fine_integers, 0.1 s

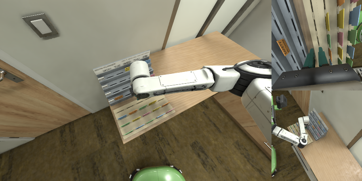R 732 158 92, 0 0 -100, -93 -37 0, 16. Base. Head -4 62. Camera 506 190 596, 47 -4 -88, -8 -100 0
73151,15799,9224,-25955,17661,-5,1595,0,0,0,-759,10811

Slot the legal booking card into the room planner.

72094,11185,8448,-25987,17689,14,1595,-9,-4,0,-775,10807
